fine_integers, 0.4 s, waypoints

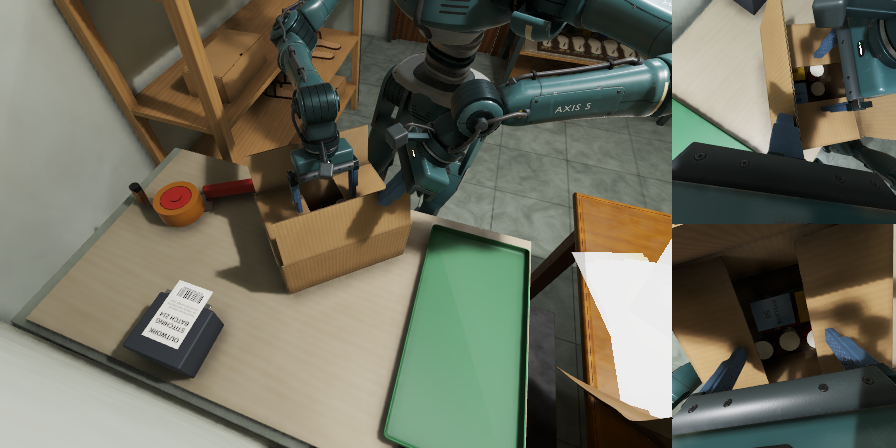R 516 70 142, 7 12 -99, 90 -43 1, 110. L 492 199 222, 36 -35 -87, -70 -72 0, 0. Base. Camera 833 404 682, -42 -41 -81, -69 73 -1
51644,6953,14181,-26002,-16340,-1889,10960,49220,19875,22245,26518,-10764,7114,0,0,0,0

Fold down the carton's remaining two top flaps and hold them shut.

51540,6939,14443,-25936,-16299,-1839,6959,47732,16441,19339,26440,-10781,7059,0,-18,-7,-1
